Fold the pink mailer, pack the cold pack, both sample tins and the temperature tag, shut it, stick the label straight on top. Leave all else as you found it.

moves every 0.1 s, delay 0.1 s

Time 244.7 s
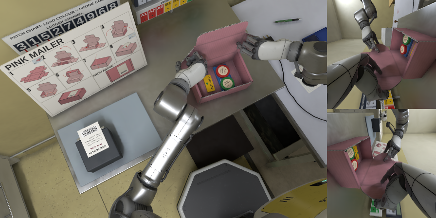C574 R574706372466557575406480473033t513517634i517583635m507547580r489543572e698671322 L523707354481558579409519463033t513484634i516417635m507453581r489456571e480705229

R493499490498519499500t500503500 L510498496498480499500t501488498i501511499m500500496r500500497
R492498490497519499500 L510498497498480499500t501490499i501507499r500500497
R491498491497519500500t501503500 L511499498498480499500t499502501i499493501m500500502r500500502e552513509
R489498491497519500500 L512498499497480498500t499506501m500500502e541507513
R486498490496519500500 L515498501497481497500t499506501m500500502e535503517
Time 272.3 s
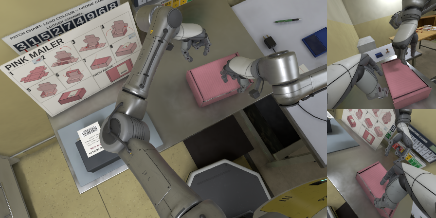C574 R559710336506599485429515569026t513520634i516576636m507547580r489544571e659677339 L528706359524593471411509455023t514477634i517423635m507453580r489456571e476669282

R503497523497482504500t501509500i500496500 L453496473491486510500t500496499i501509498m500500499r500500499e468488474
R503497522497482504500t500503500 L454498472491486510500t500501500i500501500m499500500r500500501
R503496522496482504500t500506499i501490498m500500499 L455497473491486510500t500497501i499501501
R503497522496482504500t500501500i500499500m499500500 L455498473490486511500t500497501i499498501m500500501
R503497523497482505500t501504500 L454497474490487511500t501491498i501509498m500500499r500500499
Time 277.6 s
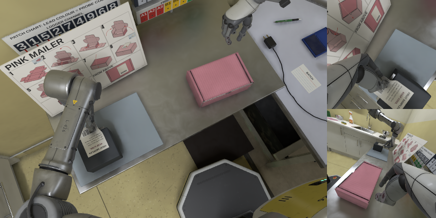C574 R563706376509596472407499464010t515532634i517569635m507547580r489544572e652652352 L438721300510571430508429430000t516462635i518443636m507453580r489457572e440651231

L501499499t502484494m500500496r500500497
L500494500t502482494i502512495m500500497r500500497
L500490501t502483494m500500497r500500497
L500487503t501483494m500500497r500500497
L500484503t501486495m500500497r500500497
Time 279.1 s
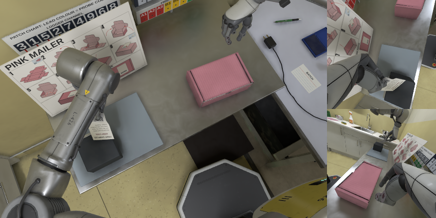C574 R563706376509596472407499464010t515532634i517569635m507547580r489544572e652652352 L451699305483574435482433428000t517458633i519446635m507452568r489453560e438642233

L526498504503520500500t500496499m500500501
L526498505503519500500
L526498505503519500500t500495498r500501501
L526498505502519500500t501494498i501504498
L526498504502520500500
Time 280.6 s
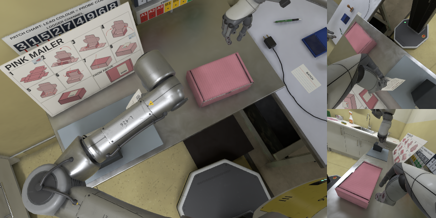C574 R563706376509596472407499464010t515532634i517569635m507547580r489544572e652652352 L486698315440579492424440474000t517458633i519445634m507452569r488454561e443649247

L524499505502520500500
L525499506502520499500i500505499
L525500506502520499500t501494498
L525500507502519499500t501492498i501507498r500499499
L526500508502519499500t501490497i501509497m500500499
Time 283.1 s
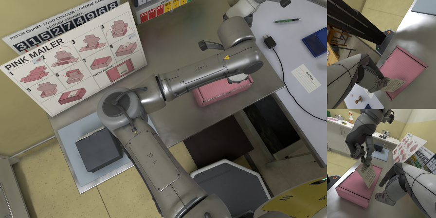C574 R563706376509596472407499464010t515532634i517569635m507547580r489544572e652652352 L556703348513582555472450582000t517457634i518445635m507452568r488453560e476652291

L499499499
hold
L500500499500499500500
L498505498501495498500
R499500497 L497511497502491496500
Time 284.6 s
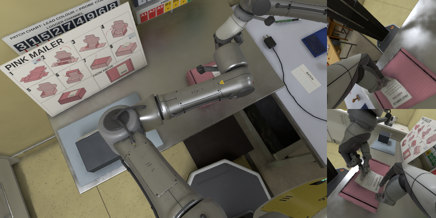C574 R559714365527594480409519463010t515532634i517569635m507547580r489544572e647652352 L558719341512580558463449578000t517457634i519445635m507452569r488453560e475665283

R501514495501500497500
R501510496502500495500 L500499499t502495498r500501501
R503505488502500495500 Lt502495498
R507504481 Lt502495498
R509507485498500505500i499504501 Lt502494499
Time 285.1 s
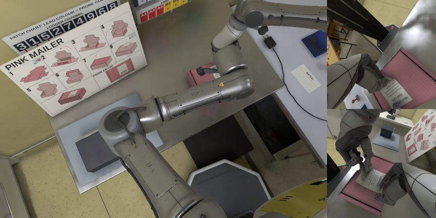C574 R560720361533592482410525464009t515532634i517567635m507547580r489544572e646654352 L558720340512580558463449578000t517457633i519445635m507452569r488454561e475665283

R508510493495500514500 Lt502494499
R507514498493500518500i499507502 Lt502494498
R507516498493500517500i498510503 Lt502494498
R506516498495500510500i498512504 Lt502494498
Ri498512503 Lt502494498
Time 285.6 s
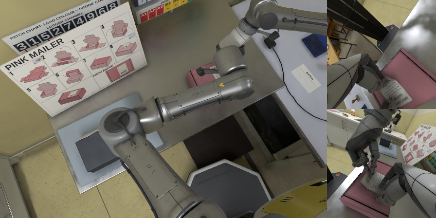C574 R561721358513596476407503463007t516533634i517564634m507547580r489544572e656661348 L558719340512580558463449578000t517457634i519445635m507452569r488454561e475665283

Ri498512502 Lt502494498
Rt500497502i498513502 Lt502494498
Rt499496502 Lt502494498
Ri497514502 Lt503494498
Rt499495502i497514502 L498499501t503494498
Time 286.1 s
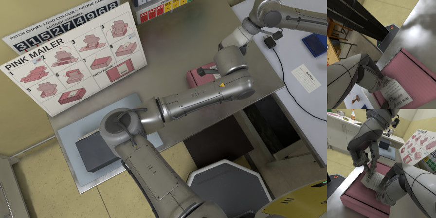C574 R562721358510596475407500463006t516534633i517566635m507547580r489544572e657661348 L558720340512580558463449578000t517457634i519445635m507452569r488454561e475665283

Rt499494502i497514502 L497500501t503494498
Lt503495499
Rt499493502i498514502 L497500500t503495499
Lt503495499
Rt498492502i497514502 Lt503494498i501507498
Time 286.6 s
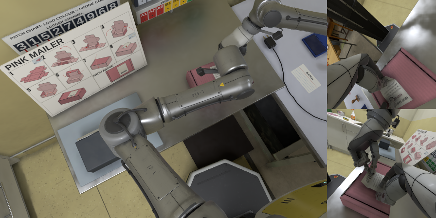C574 R562721358510596475407500463007t516534634i517568635m507547580r489544572e657661348 L558720340512580558463449578000t517457634i519445635m507452569r488454561e475665283

Ri497515502 Lt502495498i500506498
Rt498491502 L496498502t501499499i500502499
L495496503t500501500i500499500
Rt498490503i497515503 L494494504
L494494502t500501500i501500499
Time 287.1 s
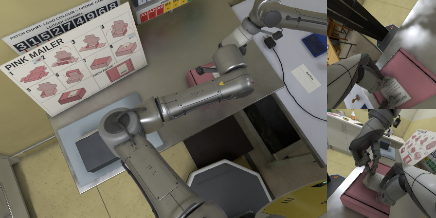C574 R562721358510596475407500463008t516534634i516569635m507547580r489544572e657661348 L557719341512580558463449578000t517458633i518443636m507452569r488454561e475665283

Rt498489502 L496492499t500502500i501501499
Ri497516502 L499491495t499504500i500500498
Rt498488502 L501489492t499507501i500497498m500501503r500501503
Rt498488502i497517502 L502487490t499508501i499496497m500502505r500501506
L501490491i498492498m500503506
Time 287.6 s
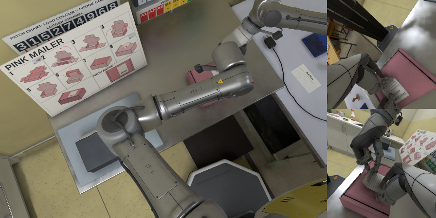C574 R562721358510596474407499463009t516533634i516570636m507547580r489544572e657661348 L557716341512580558463449577001t516462634i518438635m507452569r488454562e474663283

Rt498488502i498515501 L502494494t500502500i498493499m500502505r501501506
L501496497t500501500m500501504
Li499497501r500501503
Ri498510501 L500499500m500499502
Li499500501m500499502r500500501
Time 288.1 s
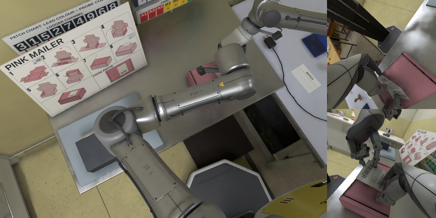C574 R561721358510596474407499463012t515532634i516574636m507547580r489544572e657661348 L557712338511580559463449577009t516467634i516429634m507455577r489456570e473662283

Ri498508501
Ri498507500 Li499502501m500499502
Li499502500
Ri498506500 Li500503500
Rt499495501i499500500 L500501501
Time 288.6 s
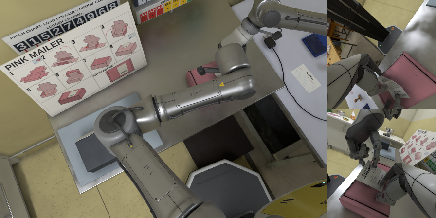C574 R561721358510596475407500463013t515532634i516575636m507547580r489544572e657661348 L557712338512580558463449578010t516468634i516429636m507454579r489456571e473662283

R503518497498500501500t500505499i501491499m500500499r500500498 Li500503500
Rt501512497i502484497m500500496r500500497
Rt502519494i504478493r500500497
Rt502518495i503480494m500500497r500500497
R500516495t499496502i498510503m500500502r500499502
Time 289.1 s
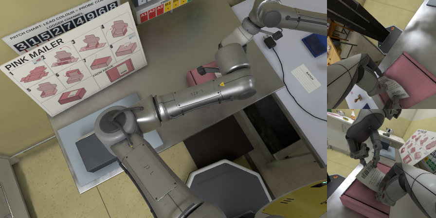C574 R562722358510596475407500463002t516535632i518561633m507547577r489544569e657661347 L558713338512580558463449578008t516468634i516432636m507453580r489456571e473662283

Rt498493503i497513504
Rt498493502i498508502m500500504r500500503
R499510495t499495501i500504501m500500501r500501500 Li499500500
R501503495i500503501m500500499r500501498 Li499499500
R501495496t500499501i500501500m500500497
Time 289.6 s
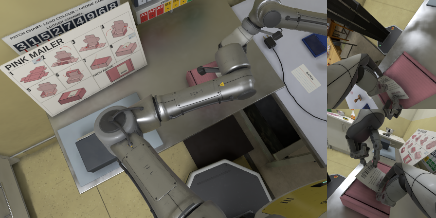C574 R562721358510596475407500463006t516534633i517565634m507547579r489544571e657661348 L557713338512580558463449578009t516468634i516432636m507453580r489456571e473662283

R501487496t500503500i500497499m500500496r500500497e502493503 Li499499499
R502481505t500499501i499504501m500500502r500499502
R502479517i499506502m500500502
R501480526i499507502 L498495502499498498500
R500481529500499500500m499500502 L495490509498496495500
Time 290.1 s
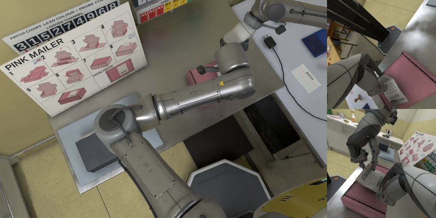C574 R562714362509596473407499463010t516532634i517570636m507547579r489543571e657656350 L558712338512580558463449578009t516468634i516432635m507453580r489456571e473662283

R500481529i500500499 L493485513498495493500
R500481529m500500501 L492484512498496493500i499500501
R501486519 L493484511498496493500
R501493507 L494484511498495493500
L494484512498495493500
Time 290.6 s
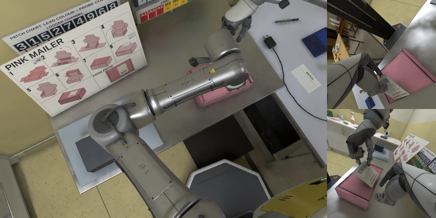C574 R563706375509596473408498462011t515531634i517570635m507547580r489543571e652652352 L555706344516581556452457576009t516468634i516431636m507453580r489456571e470659283

L493484512498495493500
L495489508499496495500
L497495504
Li500501499
hold
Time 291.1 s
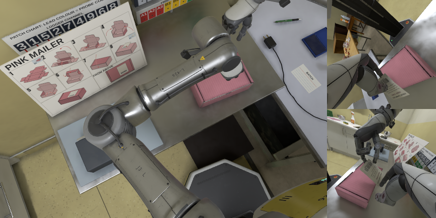C574 R563706376510596473408499462011t515531634i517570635m507547580r489543571e652651352 L552700349520581555443464574009t516468634i516431636m507453580r489456571e469657282

R500499499 L501499498
hold
Li499499500
hold
hold
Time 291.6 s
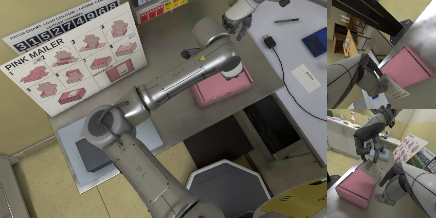C574 R563706376510596473408499462011t515531634i517570635m507547580r489543571e652651352 L552699349520581555443464573009t516468634i516432635m507453580r489456571e469657282

R499499498 L500499497
L500499496
hold
hold
Li499499501
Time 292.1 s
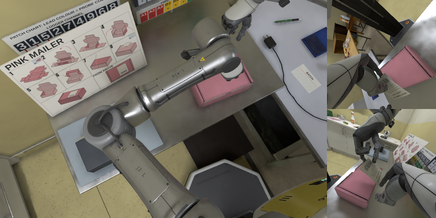C574 R562706376510596473408499462011t515531634i517570635m507547580r489543571e651651352 L552699349520581556443463573009t516468634i516432635m507453580r489456571e468657282

L501503497499501498500
L503509494497503496500
L504515491496504495500
L504517489495504494500
R498502495499500499500 L503516491496503495500i500501499
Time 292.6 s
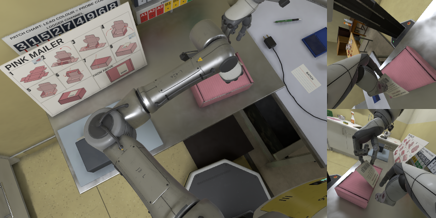C574 R562706376510596473408499462011t515531634i517570635m507547580r489543571e651651352 L553703347525582552444469577010t516468634i516430636m507453580r489456571e469660280

R493506489499500498500 L502512495
R489509484498500498500 L501511496
R487510482498500497500 L502512493499500500500
R487510482498500497500 L503514491
R487510482498501497500e485504500 L503514492
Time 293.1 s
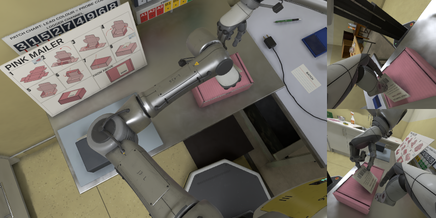C574 R559710371513595471408501462011t515531634i517570635m507547580r489543571e648654352 L555710344530583548445475579009t516468634i516432635m507453580r489456571e469665278

R488510483498501497500 L502516493
R488510482498500497500 L502516493
R490508485 L502513495
R495504492 L501507497
hold
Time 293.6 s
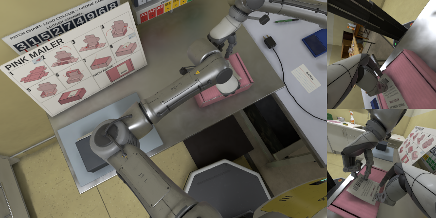C574 R553715362518593467408504462011t515531634i517570635m507547580r489543571e643656351 L556718341530583547445475579009t516468634i516432635m507453580r489456571e470669276

R500499499500501500500
hold
R500499499500500500500
Li499499501
hold
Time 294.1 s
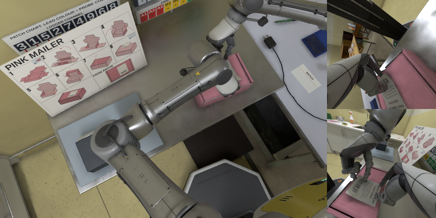C574 R552715362518593467407504463011t515531634i517570635m507547580r489543571e643656351 L556719341530583547445475579009t516468634i516432635m507453580r489456571e470669275

R502501498
R503506498
R505510499
R505511499 Li500500499
R504510499
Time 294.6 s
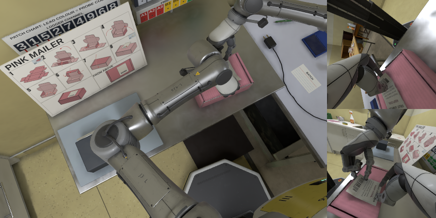C574 R553718362518593467407504463011t515531634i517570635m507547580r489543571e643658351 L556719340530583547445475579009t516468634i516431636m507453580r489456571e470669275

R502508498
R501506498
R501506498
R502507498i500502501
Rt500506499i500497500m500500499r500500499 Li499500500
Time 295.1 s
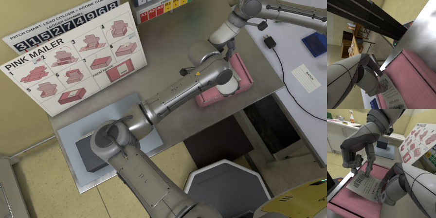C574 R554721362517593467407504463011t515531634i517569635m507547580r489543571e643660350 L556719340530583548445475579009t516468634i516431635m507453580r489456571e470669275

R503507497t501512497i501491498m500500496r500500497
R505507492t501516496i501488497
R508507488t500510497i501491497m500500497r500500497
R509505487t499498501i500501501m500500497r500500497
R508503487t498494502i499505502m500500497r500500497 Li500500501
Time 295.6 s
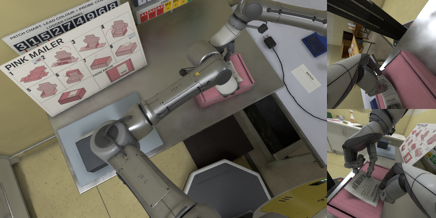C574 R554722359517593467407504463000t518545631i518559632m507547576r489543568e645661349 L556719340530583547444475579009t516468634i516431635m507453580r489456571e470669275

R507503487t498493502i499507502m500500497r500500497 Li500500501
R505501489t498493502i499507502m500500497r500501498 L500499499i500501500
R503494494t498493502i499507502m500500499r500502499e501495502 Li500500499
R495490503t499493502m500500501r500501501
R484491513t499494502i499505502m499500505r500499506
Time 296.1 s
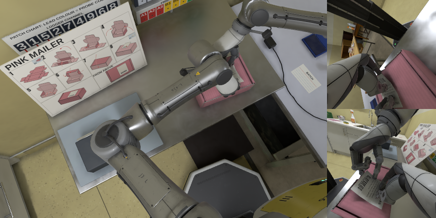C574 R557721355517593467407504463002t517538633i517565634m507547572r489544564e650660349 L556719341530583547445475579009t516468634i516432636m507453580r489456571e470669275

R480496515i499503501r500499506
R487498509m500501504r500499505
R496500502t500499500m500500502
R501504498m500500502
R502507498m500500502
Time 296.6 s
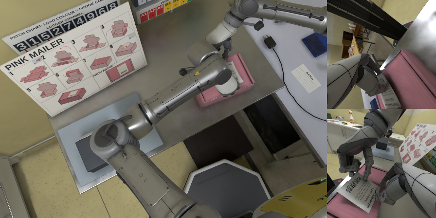C574 R550719361518593467407504462011t515532635i516570636m507548578r489543571e641659350 L556719341530583547445475579009t516468634i516431635m507453580r489456571e470669275

R502508498m500500502
R501507499
R501507499
R503507497
R505507492
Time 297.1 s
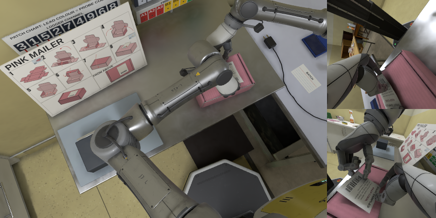C574 R551721360517593467407504462011t515531634i517568635m507547580r489543571e641660350 L556719340530583548445475579009t516468634i516431635m507453580r489456571e470669275

R507507488i499502501
R508507484
R509507482
R509507483i499504501
R507508485i499504501
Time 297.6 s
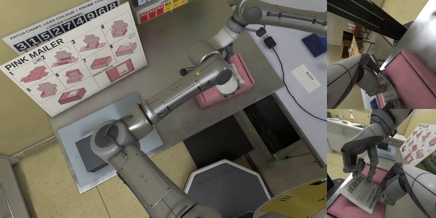C574 R552721356517593468407504463009t516532634i516568635m507547580r489543571e645661349 L556719341530583547445475579009t516468634i516431635m507453580r489456571e470669275

R505510490
R504512494i499505501
Rt500499500
Ri499506501
hold
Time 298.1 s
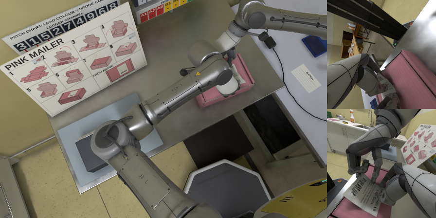C574 R553721353516593468407504463009t516532634i516568635m507547580r489543571e647661349 L556719340530583548445475579009t516468634i516431635m507453580r489456571e470669275

hold
Ri499507502
hold
R503511496t500498501
R501511498499499499500i499508502
R499510501499498499500
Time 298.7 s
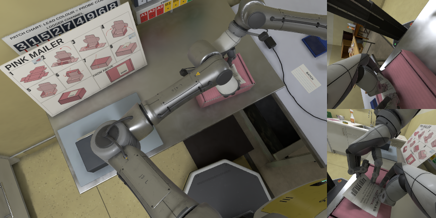C574 R553721353516593468407504463009t516532634i517568635m507547580r489543571e647661349 L556719340530583548445475579009t516468634i516431635m507453580r489456571e470669275

R497510503499497499500i499509502
R496509505
R495509507500498500500i498510502
R495509507500498500500
Ri497510502
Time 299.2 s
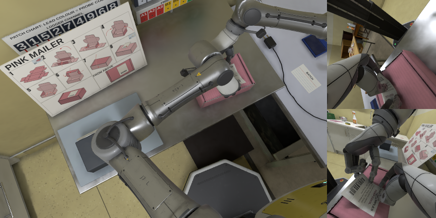C574 R552721355519593467409504460009t516532634i518568635m507547580r489543571e643661349 L556719340530583548445475579009t516468634i516431635m507453580r489456571e471669276

Rt500497501i497510501
Ri496511501
hold
hold
R500498501e501495502 L501499499502501503500t500498500
R501488501501502500500 L502499498504502506500t501495500i500504500
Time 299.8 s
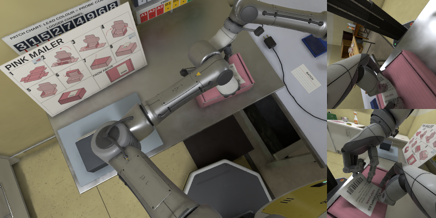C574 R551721356519593467409504458010t515532634i516569635m507547580r489543571e641661349 L556719340530583548445474579009t516468634i516431635m507453580r489456571e470669276

R505487501502508501500t500499500i497508501 L503498497504502508500t501495500
R510491501504515501500t500501500i500495500 L504497494504502508500t501495500i501504500
R514497501504519501500i501492499 L505497493505503509500t501496500i501504500
R514499501504520501500t500501500i501492499 L505498494505503509500t501496500i501504500
R513500502504520501500 L504499496504502508500t501496500i500504500
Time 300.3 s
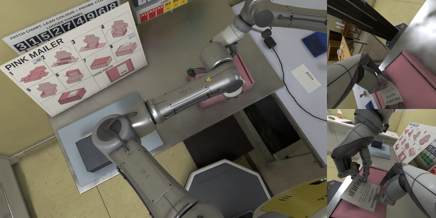C574 R555718358512594469402505479013t515531635i516573636m507547580r489543571e652658350 L557718339521582553453461579000t517460634i518437635m507453580r489456571e471667278

R512501503504520501500 L503500497504502508500t501496500i500504500
R511501503504520501500 L503500497504502508500t501496500i500504500
R511500503505520501500 L503499496504502507500i500505500
R512500502505520501500 L502498496503502505500t500496499i500505499
R512500501505520501500 L500499497501501502500t502485494i503514494m500500498r500500498
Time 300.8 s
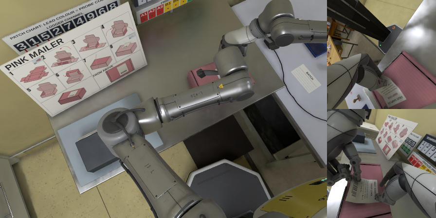C574 R560718360500597474401504515012t515531635i516570636m507547580r489543571e668659346 L559718338512581558462450578000t517457635i517442636m507453580r489456571e474666282

R511501501504520501500 Lt503474488i505524488m500500496r500500497
R510502502504518501500 Lt503471486i505527486r500500497
R506505501503512500500 Lt503472487i505527486m500500497r500500497
R502509499 Lt503473487m500500497r500500497
R499510499 Lt503473487m500500497r500500497
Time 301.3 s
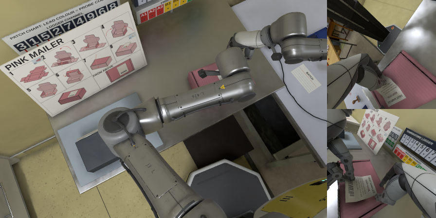C574 R565719362492598481410501543012t515531635i516570636m507547580r489543571e677666339 L559718338511581558463449578000t518454634i518443635m507453575r489456567e474665282

R499510499 Lt503473487m500500497r500499497
R500510498 L500499499t503473487m500500497r500499497
R501512497 Lt503473487m500500497r500499497
R501513497t500501499 Lt503473487m500500497r500499497
Lt503473487m500499497
